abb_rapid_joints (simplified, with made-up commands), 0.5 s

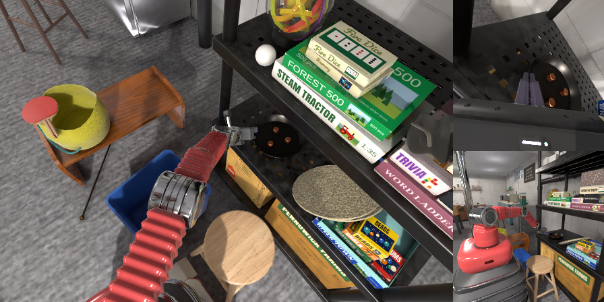R joints -34 88 43 -92 22 -109, 840 428 590, 79 9 -60, 46 -73 51, 3. Camera 289 22 1567, 34 35 -87, 78 -62 6
MoveAbsJ [-33.9,88.1,43.3,-92.4,21.8,-109.2], v10, fine, tool0;
g_MoveTo 2.5;

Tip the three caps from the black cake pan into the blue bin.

MoveAbsJ [-33.9,84.2,47.5,-93.1,22.0,-108.7], v60, fine, tool0;
g_MoveTo 0.0;
